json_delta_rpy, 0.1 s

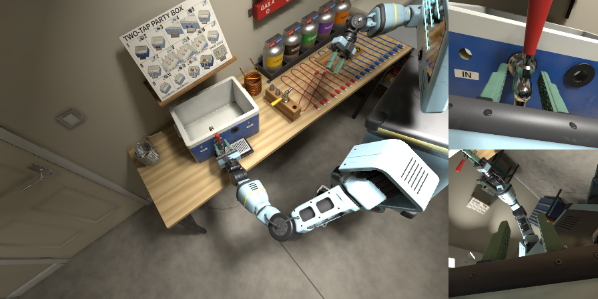R 366 -186 341, -11 89 -44, -63 -40 -66, 42. L 621 359 158, 92 -40 -2, -40 -92 -2, 46. Base. Camera 151 642 1079, 41 -26 -87, -74 -65 -16

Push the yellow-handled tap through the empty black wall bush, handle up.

{"left": {"position": {"x": -17.1, "y": 8.4, "z": 0.9}}}
